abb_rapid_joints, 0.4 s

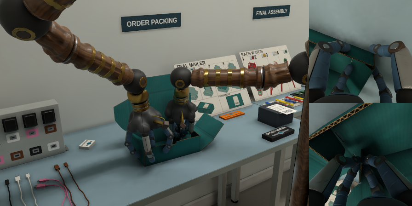R joints 36 28 -85 86 9 -85 35, 649 -86 44, 28 -17 -94, 94 27 23, 1, tips 0 -9 177, 11 3 178, 0 12 178, -10 0 176. L joints 38 69 -127 95 65 -48 39, 565 99 55, 1 -19 -98, -85 51 -11, 68, tips 0 44 179, 49 -1 180, 0 -44 180, -52 2 179. Torso joints 573. Base. Camera -293 558 590, 82 -46 -34, -50 -87 -4
T_ROB_R: MoveAbsJ [35.6,27.9,-84.9,86.0,8.6,-85.4,34.6], vmax, fine, tool0;
T_ROB_R: g_MoveTo 0.9;
T_ROB_R: Set_thumb [0.0,-8.9,176.8];
T_ROB_R: Set_index [10.6,3.1,178.3];
T_ROB_R: Set_middle [0.4,11.6,177.7];
T_ROB_R: Set_ring [-10.4,-0.5,175.7];
T_ROB_L: MoveAbsJ [38.3,68.9,-126.7,95.3,64.7,-47.7,38.6], vmax, fine, tool0;
T_ROB_L: g_MoveTo 68.3;
T_ROB_L: Set_thumb [0.0,43.6,179.0];
T_ROB_L: Set_index [48.6,-0.5,179.8];
T_ROB_L: Set_middle [0.2,-44.3,179.6];
T_ROB_L: Set_ring [-51.5,2.0,179.5];
Set_torso [572.5];
Set_base [0.0,0.0,0.0];

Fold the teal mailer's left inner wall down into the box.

T_ROB_R: MoveAbsJ [34.7,28.0,-84.3,84.7,9.9,-85.4,34.3], vmax, fine, tool0;
T_ROB_R: g_MoveTo 0.0;
T_ROB_R: Set_thumb [0.0,10.8,162.9];
T_ROB_R: Set_index [-22.6,0.0,152.9];
T_ROB_R: Set_middle [0.2,-20.5,154.8];
T_ROB_R: Set_ring [17.1,-0.3,155.8];
T_ROB_L: MoveAbsJ [40.3,72.1,-129.9,97.3,68.3,-41.4,20.0], vmax, fine, tool0;
T_ROB_L: g_MoveTo 36.4;
T_ROB_L: Set_thumb [0.0,28.4,172.8];
T_ROB_L: Set_index [24.4,0.0,170.9];
T_ROB_L: Set_middle [-0.3,-21.2,170.1];
T_ROB_L: Set_ring [-27.5,0.5,171.0];
Set_torso [570.1];
